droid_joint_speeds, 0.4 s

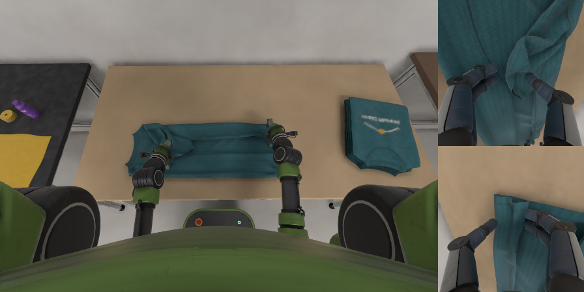R joints 5 -19 109 30 -21 142, 513 -232 40, 53 0 -85, -84 -17 -52, 45, tips 0 -32 145, 12 31 146, -12 31 147. L joints 2 -33 123 16 -27 158, 402 215 48, 41 0 -91, 90 -15 40, 45, tips 0 32 146, 12 -30 147, -12 -30 147. Torso joints 657. Base. Head 0 66. Camera 90 0 840, 41 0 -91, 0 -100 0

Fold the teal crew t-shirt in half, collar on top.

[0.00, -0.05, 0.11, -0.07, -0.06, 0.08, 0.64, 0.000, 0.000, 0.000, 0.000, 0.000, 0.000, 0.000, 0.000, 0.000, 0.01, -0.04, 0.11, -0.01, -0.06, 0.02, 0.64, 0.000, 0.000, 0.000, 0.000, 0.000, 0.000, 0.000, 0.000, 0.000, 0.000, 0.000, 0.000, 0.000, 0.00, 0.00]
